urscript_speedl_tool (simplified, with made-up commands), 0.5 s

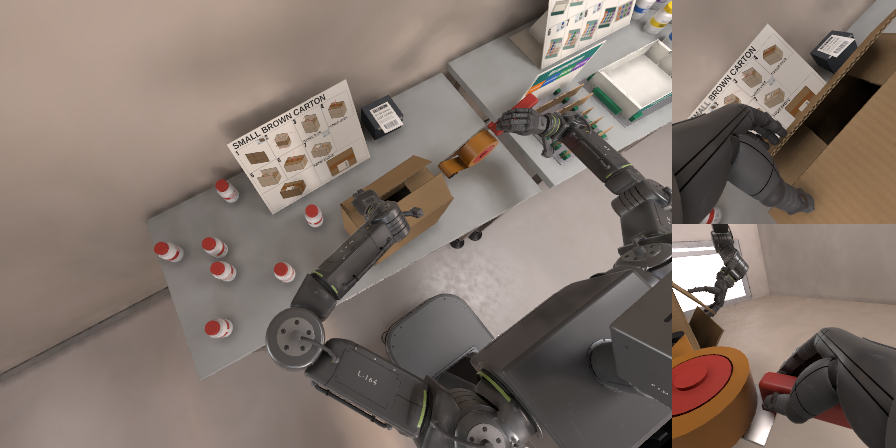R 413 813 553, -92 32 21, -38 -86 -35, 16, tips 12 22 104, 15 50 105, 4 50 105, -10 50 102, -24 50 92. L 34 801 305, 0 100 0, 40 0 -92, 67, tips 12 0 105, 18 -80 105, 4 -79 105, -11 -79 102, -23 -77 91. Base. Camera 1061, -7 95 32, 100 8 0

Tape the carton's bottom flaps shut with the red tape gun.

right: speedl(in_tool([0.007, -0.002, 0.008, 0.00, 0.00, 0.00]), a=5)
right: rq_move(253)
right: set_thumb([0.002, 0.002, 0.000])
right: set_index([0.000, -0.001, -0.003])
right: set_middle([0.000, 0.000, 0.000])
right: set_ring([0.000, 0.000, 0.000])
right: set_little([0.001, -0.002, -0.001])
left: speedl(in_tool([0.000, -0.001, 0.026, 0.00, 0.00, 0.00]), a=5)
left: rq_move(102)
left: set_thumb([0.001, -0.022, 0.000])
left: set_index([-0.002, 0.004, -0.001])
left: set_middle([-0.002, -0.002, 0.000])
left: set_ring([0.000, 0.001, 0.000])
left: set_little([0.000, -0.006, -0.002])
set_base([0.000, 0.000, 0.000])
